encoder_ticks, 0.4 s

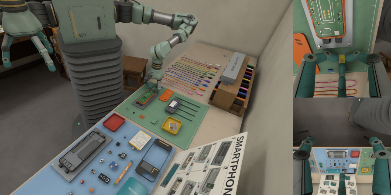R joints 106 48 -74 118 -120 140 110, 390 -229 314, 0 0 -100, 0 100 0, 142, tips 0 -82 147, 71 41 147, -71 41 147. L joints 81 64 -109 133 -138 87 -77, 330 288 0, 0 0 -100, -57 -82 0, 19, tips 0 17 133, 16 -9 133, -14 -9 132. Torso joints 346. Base. Camera 981 -130 584, -66 38 -65, 45 89 6
3258,2600,1206,3385,677,3645,3304,142,0,-82,147,71,41,147,-71,41,147,2972,2772,804,3561,479,3039,1172,19,0,17,133,16,-9,133,-14,-9,132,346,0,0,2048

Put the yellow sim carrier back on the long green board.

3258,2599,1206,3385,677,3645,3304,142,0,-82,147,71,41,147,-71,41,147,2971,2772,804,3560,479,3038,1172,3,0,16,131,12,-6,130,-11,-6,131,346,0,0,2048
